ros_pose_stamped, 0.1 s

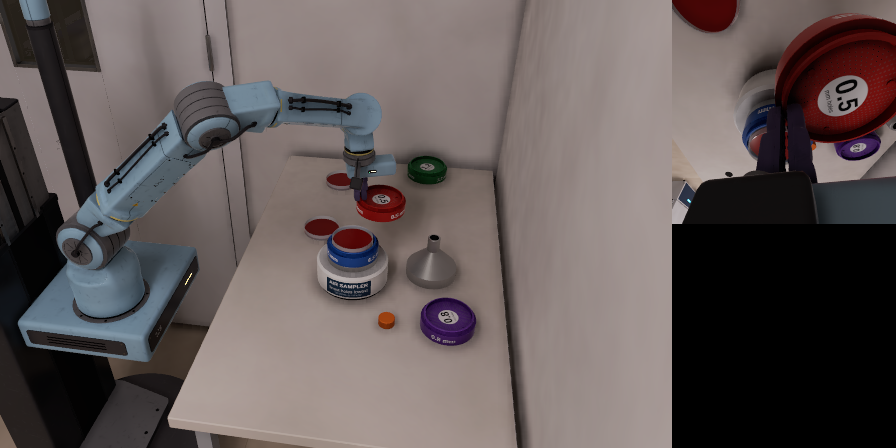R 592 211 159, 3 1 -100, 96 29 3, 3. Base. Camera 736 -932 890, -14 81 -58, 99 17 0
pose: {position: {x: 0.5915, y: 0.2115, z: 0.1590}, orientation: {x: 0.596, y: 0.803, z: 0.014, w: 0.006}}
gripper: {position: 0.0034}
base: {forward: 0.0000, left: 0.0000, turn_left: 0.000}

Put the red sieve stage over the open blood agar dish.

pose: {position: {x: 0.5738, y: 0.1660, z: 0.1732}, orientation: {x: 0.601, y: 0.799, z: 0.013, w: 0.005}}
gripper: {position: 0.0000}
